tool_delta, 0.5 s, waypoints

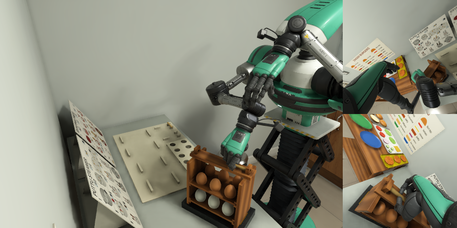R 196 579 727, -10 99 8, -61 0 -79, 1, tips 18 36 106, 19 58 108, 6 45 64, -10 42 58, -21 41 52. L 261 318 740, 0 100 0, 84 0 54, 96, tips 15 12 123, 21 -106 124, 4 -106 125, -13 -107 122, -28 -104 102. Base. Camera 829, -2 44 90, 100 4 0

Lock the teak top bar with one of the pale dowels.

R488500498500500500499t499503499i501496499m500500501r500499500l500499500 L500500500 B500500500
